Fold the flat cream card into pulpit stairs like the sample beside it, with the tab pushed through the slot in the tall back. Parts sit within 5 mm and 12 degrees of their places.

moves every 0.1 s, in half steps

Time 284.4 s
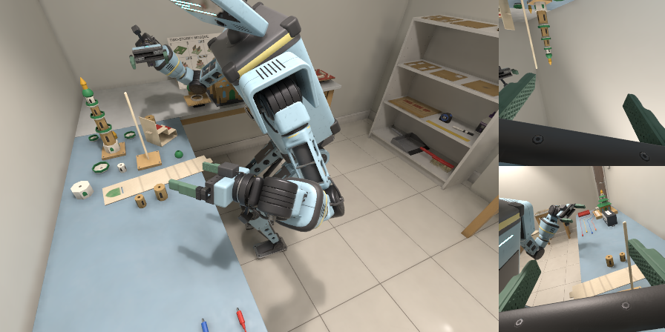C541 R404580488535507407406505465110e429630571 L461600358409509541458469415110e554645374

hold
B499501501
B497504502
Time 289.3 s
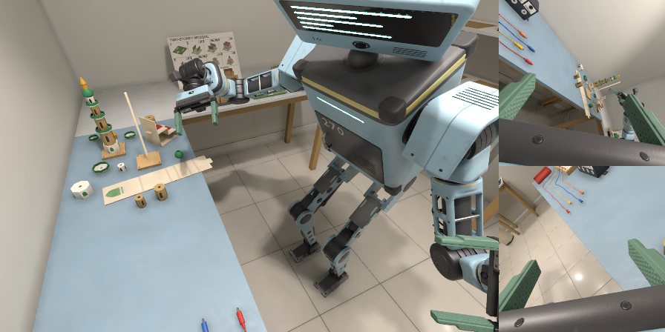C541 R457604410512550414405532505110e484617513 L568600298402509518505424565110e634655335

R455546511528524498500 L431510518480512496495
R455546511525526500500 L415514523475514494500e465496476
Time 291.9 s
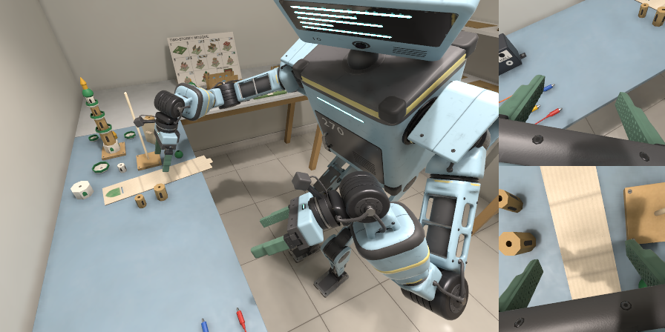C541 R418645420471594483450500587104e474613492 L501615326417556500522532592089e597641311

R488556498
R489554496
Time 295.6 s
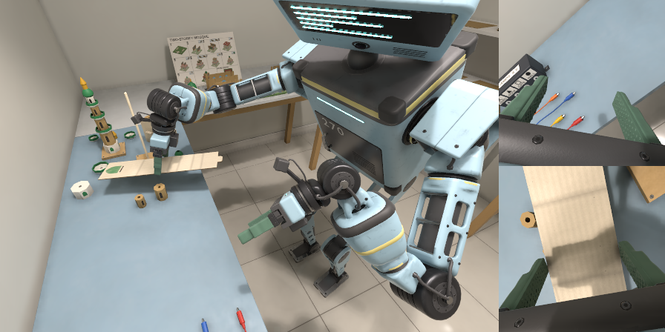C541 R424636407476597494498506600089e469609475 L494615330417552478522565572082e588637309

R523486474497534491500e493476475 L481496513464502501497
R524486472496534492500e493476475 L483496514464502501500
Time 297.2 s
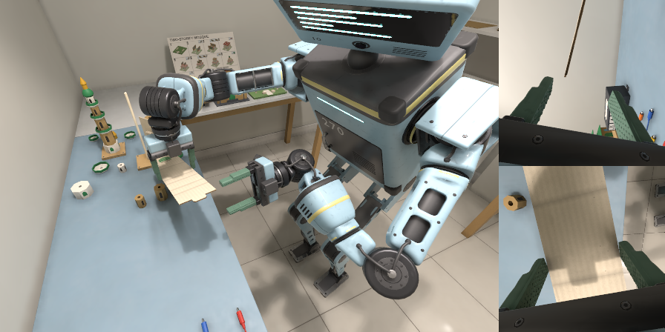C541 R445624384498600500585501552089e467587455 L482613352412502453516595474070e570631315

R507494490499510497500e501490492 L490502520490502499500
R504498495499506497500e501496498
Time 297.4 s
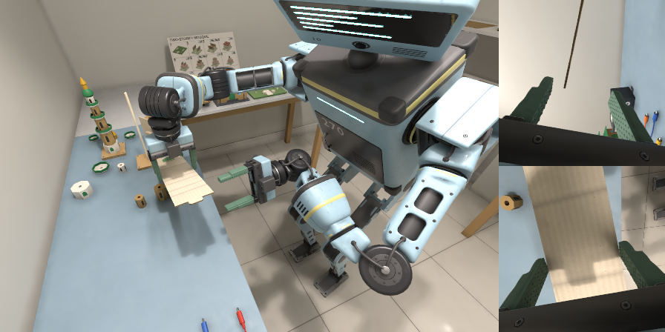C541 R446623382499600500588501548089e467586454 L480613355412500453516594470070e568631317

Re500496500 L499500502500500500500
hold
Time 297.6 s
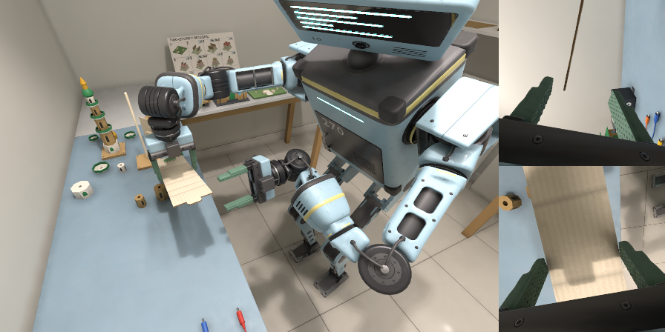C541 R446623382500600500588500547089e467585454 L480613355412500453516594470070e568631317

hold
R499500502 L490500505500500500493
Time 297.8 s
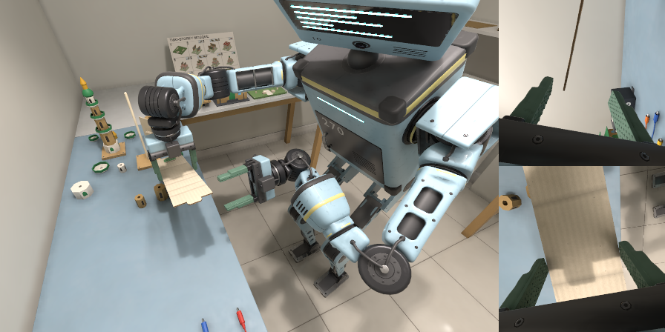C541 R446623382500600500588500547089e467585454 L480613355412500453516594470070e568631317

L477500512500502500480
L465498518
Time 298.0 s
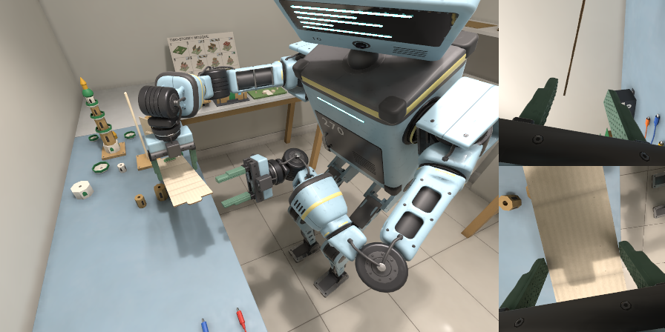C541 R446623382500600500588500547089e467585455 L478613356411500453516594470052e566631318

L455496522500502500486
L452496525
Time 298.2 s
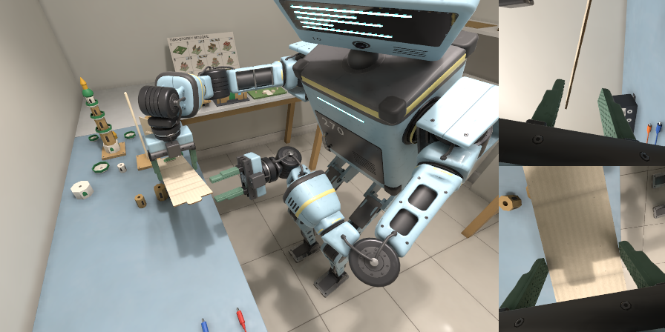C541 R446623382500600500588500547089e467585455 L473612359411500454516594470037e563630321

L453498523500502500489
L458498514
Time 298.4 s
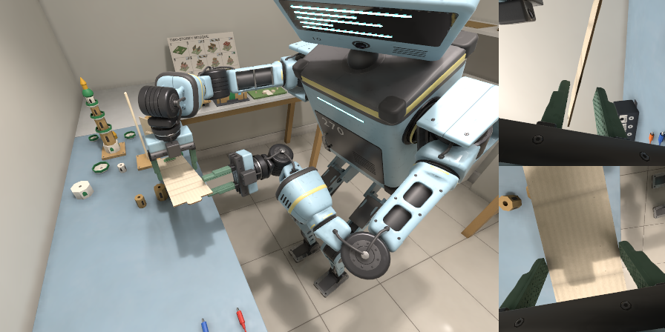C541 R446623382500600500588500547089e467585455 L468612361411500454516594469026e560630325

L466498502500502500495
L475500494
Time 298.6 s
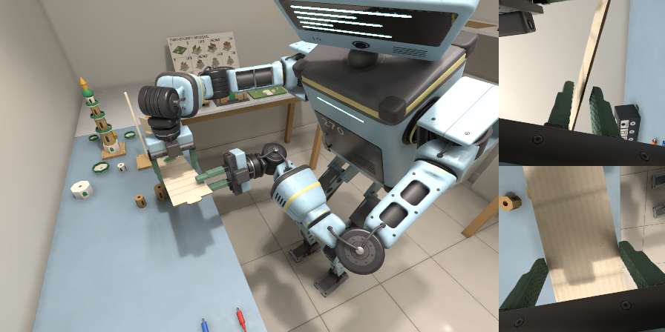C541 R446623382500600500588500547089e467585455 L464612362411500455515594469021e558629326

L483500493
L492500498
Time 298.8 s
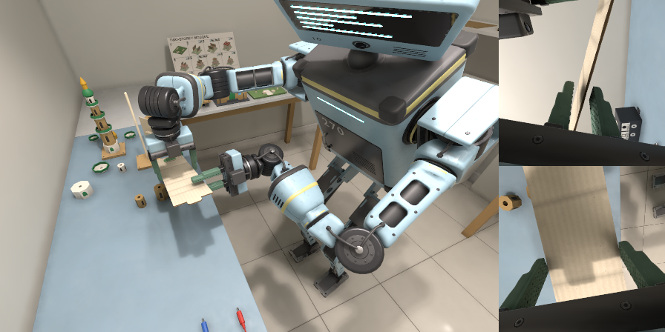C541 R446623382500600500588500547089e467585455 L462612361411500455515594469021e557628326

L498500499
hold
